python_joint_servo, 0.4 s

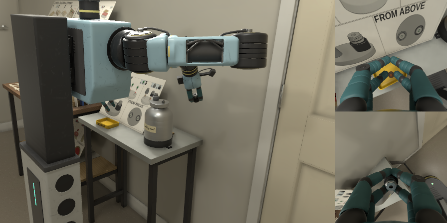R joints 98 54 -103 134 58 -69 -139, 446 -114 274, 50 15 -85, -56 -69 -46, 0, tips 19 -5 130, 19 7 130, -19 5 130, -19 -6 130. L joints 59 101 -101 114 -99 18 -96, 386 425 108, 50 -19 -85, -35 -94 1, 0, tips 19 5 131, 19 -8 130, -19 -13 131, -19 13 131. Torso joints 740. Base. Camera -413 -844 588, 66 68 -32, 73 -68 4
right.servo_j([1.707, 0.937, -1.805, 2.344, 1.014, -1.203, -2.419])
right.gripper.move(0.000)
right.move_thumb(0.019, -0.005, 0.130)
right.move_index(0.019, 0.007, 0.130)
right.move_middle(-0.019, 0.005, 0.130)
right.move_ring(-0.019, -0.006, 0.130)
left.servo_j([1.033, 1.754, -1.763, 1.991, -1.730, 0.318, -1.681])
left.gripper.move(0.000)
left.move_thumb(0.019, 0.005, 0.131)
left.move_index(0.019, -0.008, 0.130)
left.move_middle(-0.019, -0.013, 0.131)
left.move_ring(-0.019, 0.013, 0.131)
torso.move(0.740)
base.move(0.000, 0.000, 0.000)

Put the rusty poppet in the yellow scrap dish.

right.servo_j([1.707, 0.937, -1.805, 2.345, 1.014, -1.204, -2.419])
right.move_thumb(0.018, 0.004, 0.126)
right.move_index(0.019, -0.009, 0.122)
right.move_middle(-0.019, -0.009, 0.122)
right.move_ring(-0.019, 0.009, 0.122)
left.servo_j([0.995, 1.690, -1.803, 1.910, -1.746, 0.238, -1.677])
left.move_thumb(0.019, 0.003, 0.130)
left.move_index(0.019, -0.005, 0.129)
left.move_middle(-0.019, -0.007, 0.129)
left.move_ring(-0.019, 0.007, 0.129)
